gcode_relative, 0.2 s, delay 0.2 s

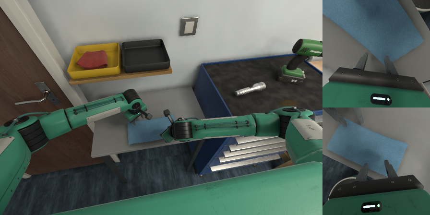R 505 -105 832, 49 23 -84, 55 -83 10, 50. L 608 32 828, 14 -3 -99, -54 83 -10, 51. Base. Camera 129 -15 1520, 61 -11 -78, -18 -98 0

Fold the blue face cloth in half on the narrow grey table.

T1 G91 G1 X-2.8 Y22.7 Z1.6 A1.8 B0.4 C-10.7 S49.7
T2 G91 G1 X-2.5 Y-21.1 Z1.6 A2.2 B0.0 C-10.5 S50.5
